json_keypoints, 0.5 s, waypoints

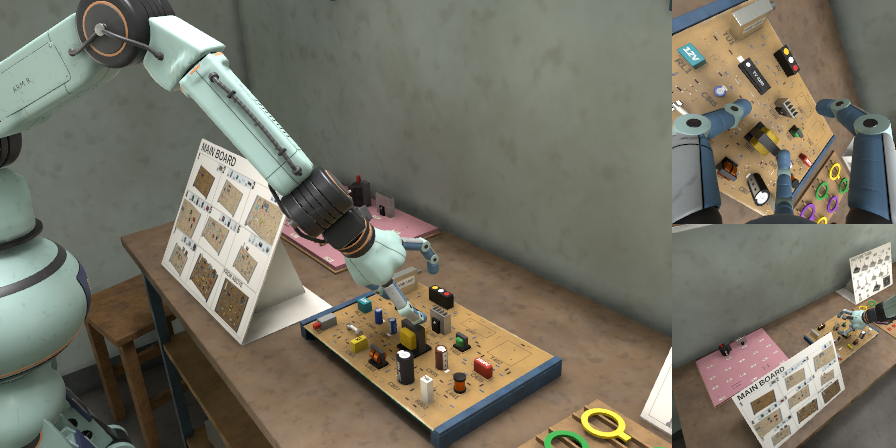R 520 -453 115, 61 2 -80, 39 -88 28, 82, tips 0 -49 147, 42 24 146, -43 25 147. Base. Camera 5 -1162 626, 44 80 -40, 85 -52 -9
{"arm": {"points": [447.7, -454.6, 210.3, 500.3, -407.8, 100.6, 540.4, -497.2, 129.1], "thumb": [0.0, -49.3, 146.5], "index": [42.2, 24.3, 146.2], "middle": [-42.5, 24.6, 146.7]}, "base": [0.0, 0.0, 0.000]}

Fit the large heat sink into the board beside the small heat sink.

{"arm": {"points": [548.1, -287.7, 226.0, 603.6, -234.8, 120.3, 618.2, -336.4, 127.2], "thumb": [0.0, -49.5, 146.5], "index": [42.6, 24.4, 146.3], "middle": [-42.4, 24.5, 146.7]}, "base": [0.1, -0.1, 0.000]}
